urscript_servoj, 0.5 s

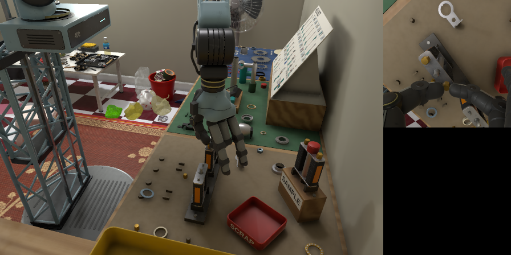R joints -15 65 -54 111 74 49 -35, 610 -263 884, 0 0 -100, 68 -73 0, 7, tips 0 -17 158, 30 101 174, 0 13 160, -30 100 175. Torso joints 621. Base. Camera 635 -916 1359, -10 84 -54, 99 12 0
servoj([-0.2559, 1.1304, -0.9347, 1.9319, 1.2911, 0.8580, -0.6042])
rq_move(243)
set_thumb([0.000, -0.017, 0.158])
set_index([0.030, 0.101, 0.174])
set_middle([0.000, 0.013, 0.160])
set_ring([-0.030, 0.100, 0.175])
set_torso([0.621])
set_base([0.000, 0.000, 0.0000])

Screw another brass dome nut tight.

servoj([-0.1977, 1.0630, -0.8420, 1.9339, 1.2096, 0.7715, -1.4282])
rq_move(232)
set_thumb([0.000, -0.020, 0.158])
set_index([0.030, 0.110, 0.169])
set_middle([0.000, 0.017, 0.160])
set_ring([-0.030, 0.109, 0.169])
set_base([0.000, 0.000, 0.0001])
